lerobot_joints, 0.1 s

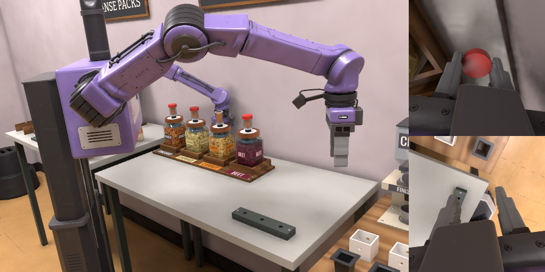R joints 128 26 19 65 -10 -82 44, 617 -359 262, 0 0 -100, -28 -96 0, 51. L joints 102 74 45 88 -67 -67 130, 456 494 40, 0 0 -100, 98 18 0, 40. Torso joints 801. Base. Camera 263 -1122 593, 6 95 -30, 99 -9 -9
{"right_j1.pos": 128.2, "right_j2.pos": 26.4, "right_j3.pos": 18.6, "right_j4.pos": 64.8, "right_j5.pos": -10.0, "right_j6.pos": -81.8, "right_j7.pos": 44.1, "right_grip.pos": 54, "left_j1.pos": 102.4, "left_j2.pos": 74.2, "left_j3.pos": 45.2, "left_j4.pos": 88.2, "left_j5.pos": -66.6, "left_j6.pos": -67.1, "left_j7.pos": 129.8, "left_grip.pos": 43, "t1.pos": 801.2, "forward.pos": 0.0, "left.pos": 0.0, "turn_left.pos": 0.0}

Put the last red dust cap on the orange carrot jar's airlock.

{"right_j1.pos": 128.1, "right_j2.pos": 26.4, "right_j3.pos": 18.7, "right_j4.pos": 64.7, "right_j5.pos": -9.9, "right_j6.pos": -81.8, "right_j7.pos": 44.1, "right_grip.pos": 54, "left_j1.pos": 112.5, "left_j2.pos": 79.7, "left_j3.pos": 46.0, "left_j4.pos": 93.4, "left_j5.pos": -64.1, "left_j6.pos": -80.6, "left_j7.pos": 134.9, "left_grip.pos": 34, "t1.pos": 801.2, "forward.pos": 0.0, "left.pos": 0.0, "turn_left.pos": 0.0}
